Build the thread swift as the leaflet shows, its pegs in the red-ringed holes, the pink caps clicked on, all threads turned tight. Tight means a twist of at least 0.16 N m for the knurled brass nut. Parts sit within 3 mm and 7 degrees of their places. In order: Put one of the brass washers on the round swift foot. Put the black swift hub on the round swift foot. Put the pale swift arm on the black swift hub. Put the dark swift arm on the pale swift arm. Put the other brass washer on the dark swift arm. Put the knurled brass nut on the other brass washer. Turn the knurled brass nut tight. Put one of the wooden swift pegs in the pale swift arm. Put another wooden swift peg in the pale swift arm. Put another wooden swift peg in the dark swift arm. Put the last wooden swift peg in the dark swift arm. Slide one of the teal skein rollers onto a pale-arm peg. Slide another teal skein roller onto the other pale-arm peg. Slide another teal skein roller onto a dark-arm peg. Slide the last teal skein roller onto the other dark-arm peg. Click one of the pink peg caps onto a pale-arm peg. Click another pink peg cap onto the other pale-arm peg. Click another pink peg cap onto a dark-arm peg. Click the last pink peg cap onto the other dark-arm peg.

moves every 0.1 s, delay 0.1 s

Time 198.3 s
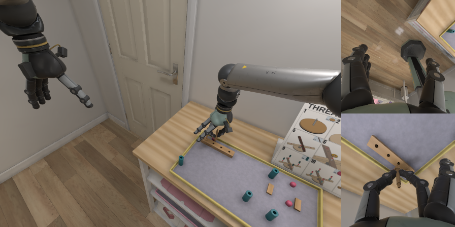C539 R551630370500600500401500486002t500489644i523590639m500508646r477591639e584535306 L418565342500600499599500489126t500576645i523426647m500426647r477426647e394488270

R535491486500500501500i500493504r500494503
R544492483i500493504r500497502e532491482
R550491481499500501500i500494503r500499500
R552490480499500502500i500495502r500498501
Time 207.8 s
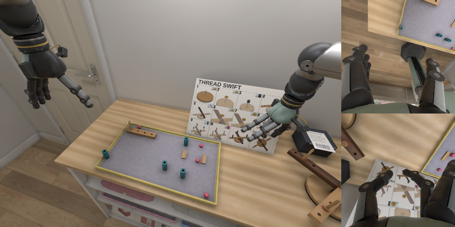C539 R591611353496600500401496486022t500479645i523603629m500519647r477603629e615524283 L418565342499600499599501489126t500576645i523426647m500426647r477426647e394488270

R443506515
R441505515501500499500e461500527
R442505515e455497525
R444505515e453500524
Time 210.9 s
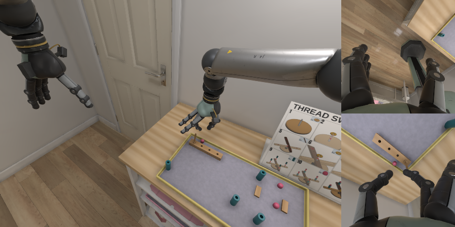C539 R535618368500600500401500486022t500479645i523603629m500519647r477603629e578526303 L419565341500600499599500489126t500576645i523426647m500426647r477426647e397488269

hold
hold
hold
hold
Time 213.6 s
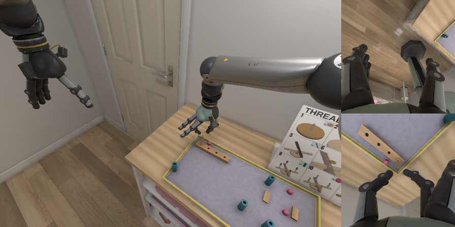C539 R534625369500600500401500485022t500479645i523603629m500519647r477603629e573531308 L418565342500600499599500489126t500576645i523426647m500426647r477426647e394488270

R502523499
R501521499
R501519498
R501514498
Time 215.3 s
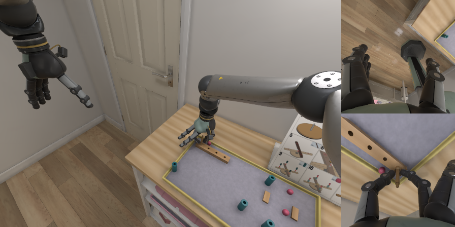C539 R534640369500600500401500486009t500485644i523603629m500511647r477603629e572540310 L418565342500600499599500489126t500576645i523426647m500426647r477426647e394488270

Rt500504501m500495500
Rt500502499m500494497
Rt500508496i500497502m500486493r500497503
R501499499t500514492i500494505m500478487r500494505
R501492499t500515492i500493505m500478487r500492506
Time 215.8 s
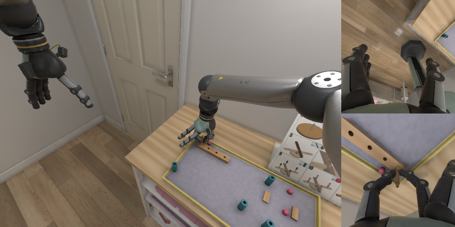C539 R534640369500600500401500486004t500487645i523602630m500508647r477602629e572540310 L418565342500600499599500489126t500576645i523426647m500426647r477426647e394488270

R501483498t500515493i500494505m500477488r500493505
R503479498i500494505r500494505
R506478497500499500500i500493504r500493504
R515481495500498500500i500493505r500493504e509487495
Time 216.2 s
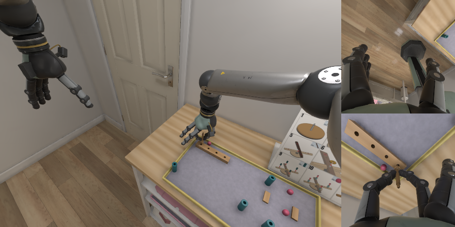C539 R534634369500600500401500486002t500488644i523595636m500508646r477594636e573536309 L418565342500600499599500489126t500576645i523426647m500426647r477426647e394488270

R526482494500497501500i500494504r500496503e518485492
R540480492499496501500i500493504
R549475489499495501500
R554473488500494501500
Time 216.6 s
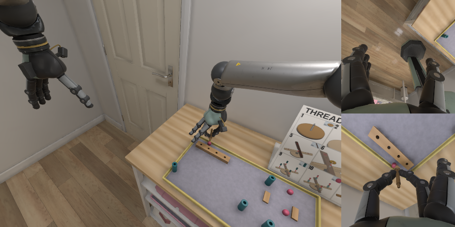C539 R545626367499600500402499481002t500488644i523587641m500508646r477587642e582530305 L418565342500600499599500489126t500576645i523426647m500426647r477426647e394488270

R555473488500493501500i500496502
R555472488499493501500e527483478
R555472488499494501500e523483478
R554472488499494501500i500497501e521486478
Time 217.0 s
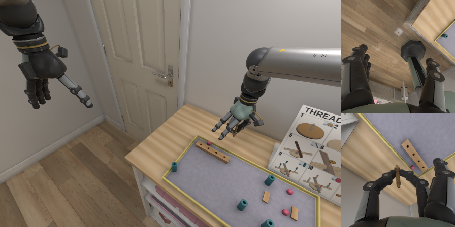C539 R569614362498600499404498471002t500488644i523581644m500508646r477589640e598522295 L418565342499600499599500489126t500576645i523426647m500426647r477426647e394488270

R551474489500494501500e517489482
R544478491500495501500e511491486
R536483492499496500500
R525487494
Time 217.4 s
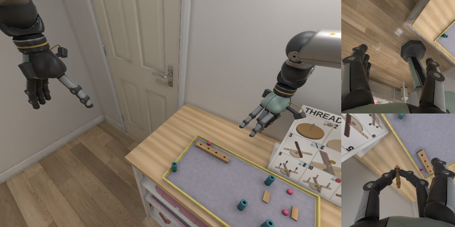C539 R591603358496600499407496463002t500488644i523578645m500508646r477589640e607516285 L418565342499600499599500489126t500576645i523426647m500426647r477426647e393488270

R514491496500499500500
R507496497500499500500
hold
hold
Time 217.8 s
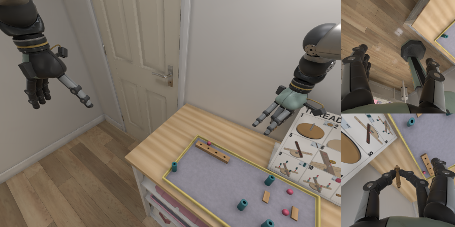C539 R599599356495600498408495460002t500488644i523578645m500508646r477589640e608515283 L418565342499600499599500489126t500576645i523426647m500426647r477426647e394488270

R499499499
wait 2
R499499499
R498499499
hold
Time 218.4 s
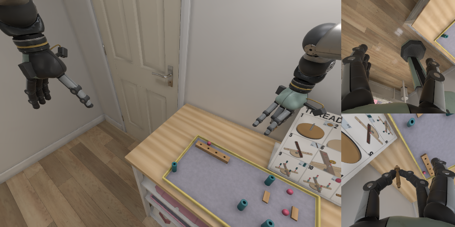C539 R599599356496600498408495460002t500488644i523578645m500508646r477589640e608514283 L418565342499600499599500489126t500576645i523426647m500426647r477426647e394488270

hold
hold
B498499497
B493495488
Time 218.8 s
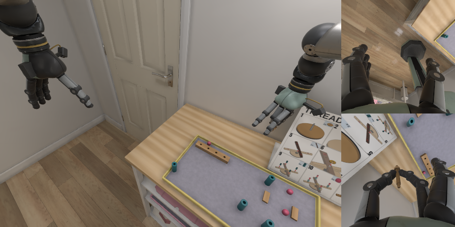C539 R599599356496600498408495460002t500488644i523578645m500508646r477589640e608514283 L418565342499600499599500489126t500576645i523426647m500426647r477426647e394488270

B486489475
B479483463
B473479451
B467475442
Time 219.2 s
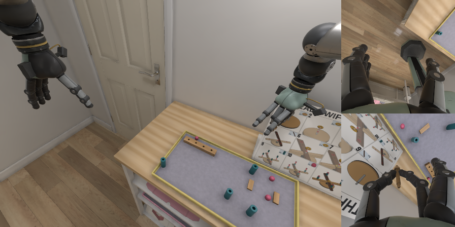C539 R599599356496600498408495460002t500488644i523578645m500508646r477589640e607514285 L418565341500600499599500489126t500576645i523426647m500426647r477426647e393488268

B462472434
B459470430
B458470427
B457470425
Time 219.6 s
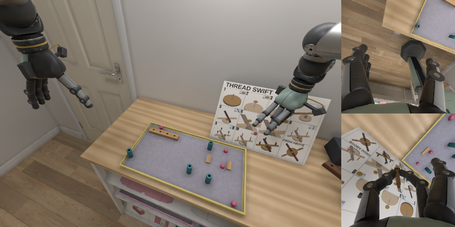C539 R598599356496600498408495460002t500488644i523578645m500508646r477589640e604514288 L418565342499600499599500489126t500576645i523426647m500426647r477426647e390488268

B459471427
B462472433
B466475440
B471478449
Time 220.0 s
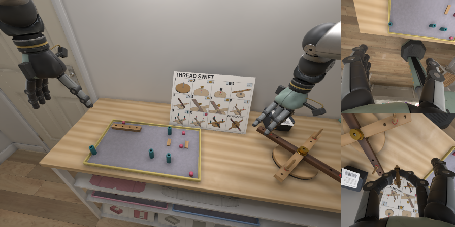C539 R598599356495600498408495460002t500488644i523578645m500508646r477589640e604515288 L418565342499600499599501489126t500576645i523426647m500426647r477426647e390488270

B478483459
B485488472
B492494486
hold
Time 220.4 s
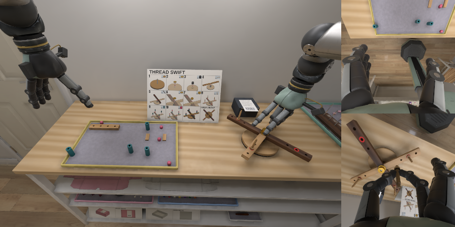C539 R598599357495600498408495460002t500488644i523578645m500508646r477589640e606515286 L418565343499600499599501489126t500576645i523426647m500426647r477426647e392488271

hold
R499499499
hold
hold
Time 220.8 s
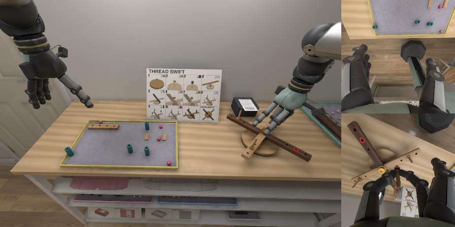C539 R599600356496600498408495460002t500488644i523578645m500508646r477589640e608515283 L418565342500600499599500489126t500576645i523426647m500426647r477426647e394488270

hold
hold
hold
hold
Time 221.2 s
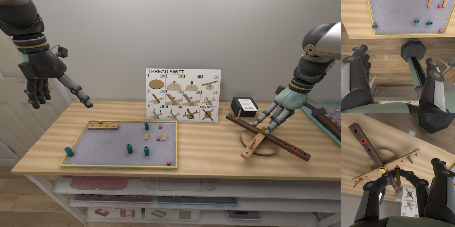C539 R599599356496600498408495460002t500488644i523578645m500508646r477589640e608515283 L418565342499600499599501489126t500576645i523426647m500426647r477426647e394488270

hold
R509504497
R519511496
R530519495
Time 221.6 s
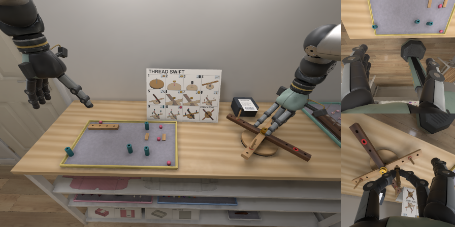C539 R601601356496600498408495460002t500488644i523578645m500508646r477589640e609515283 L418565342500600499599500489126t500576645i523426647m500426647r477426647e394488270

R539524495500500501500
R543526494
R542526494501499500500
R538523494501499500500e509522504
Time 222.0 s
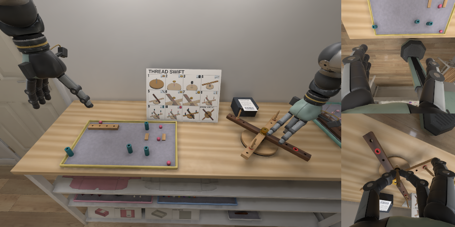C539 R618612354495600498409494460002t500488644i523578645m500508646r477589640e614521282 L418565342499600499599500489126t500576645i523426647m500426647r477426647e393488270

R533520495
R525516496
R517511497500500500500e501515506
R509509498
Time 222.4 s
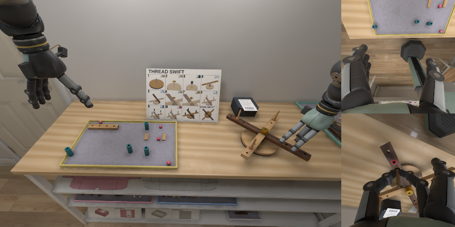C539 R631620353494600498409494459002t500488644i523578645m500508646r477589640e617529282 L418565342499600499599501489126t500576645i523426647m500426647r477426647e393488270

R502508498
R499504498
hold
hold
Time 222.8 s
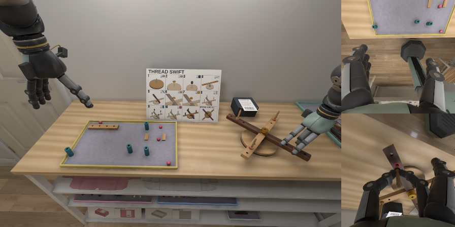C539 R633623353494600498409494459002t500488644i523578645m500508646r477589640e618532283 L418565342499600499599501489126t500576645i523426647m500426647r477426647e393488270

hold
R499500499
R499501499
R499504498
R499505498
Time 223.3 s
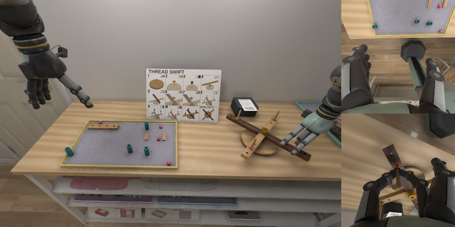C539 R633624353494600498409494459002t500488644i523578645m500508646r477589640e618533283 L418565342499600499599501489126t500576645i523426647m500426647r477426647e393488270

R499503499
hold
hold
hold
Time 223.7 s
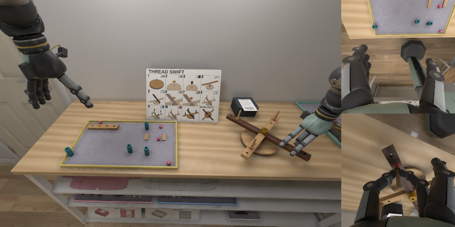C539 R632625353494600498409494459002t500488644i523578645m500508646r477589640e618534283 L418565342499600499599501489126t500576645i523426647m500426647r477426647e393488270

R500503498
R500507498
hold
hold
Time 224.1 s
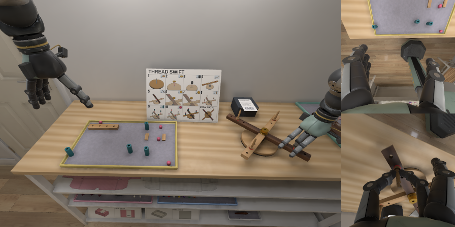C539 R633628352494600498409494459002t500488644i523578645m500508646r477589640e619534283 L418565342499600499599501489126t500576645i523426647m500426647r477426647e393488270

R499499499
hold
Rt500511495m500483492
R499500499t500504499m500494498
Rt500499500m500501500
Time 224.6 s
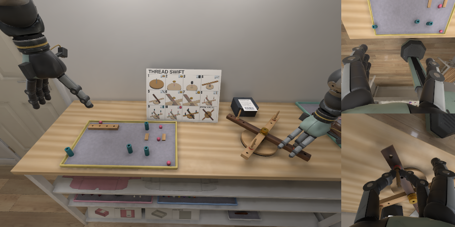C539 R633628353494600498409494459002t500488644i523578645m500508646r477589640e619535283 L418565342499600499599501489126t500576645i523426647m500426647r477426647e394488270

R500500499
Rm500500499
Rt500499499m500500499
R499497498t500497500m500502500
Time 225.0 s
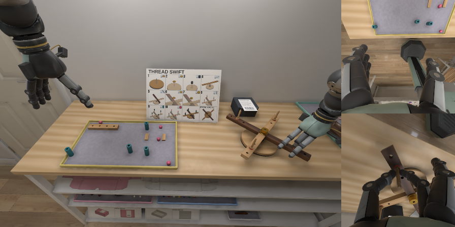C539 R633628353494600498409494459006t500487644i523578645m500510647r477589640e619535283 L418565342499600499599501489126t500576645i523426647m500426647r477426647e393488270

R499487498t500492500i500508496m500509500r500504497
R499475499t500491501i500514492m500509500r500509493
R496467501t500494501i500514492m500507500
R492465504t500498500i500513491m500503500r500507495
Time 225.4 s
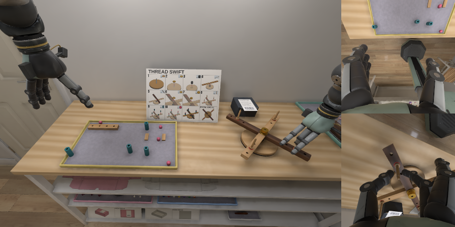C539 R632621353494600498409494459019t500480645i523587640m500517646r477592638e618532283 L418565342499600499599501489126t500576645i523426647m500426647r477426647e393488270

R484470510t500501500i500511492
R475478516t500501500i500509493r500504497
R467488516r500505496
R461496512i500504497r500505495
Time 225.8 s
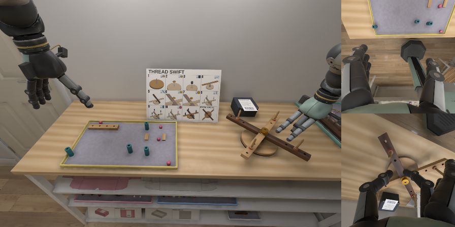C539 R624610359494600498409494459021t500480645i523599632m500519647r477597634e612527287 L418565342499600499599501489126t500576645i523426647m500426647r477426647e394488270

R454503506
R450507502501500499500r500503497e495498503
R445509501r500504496
R442510501r500504496
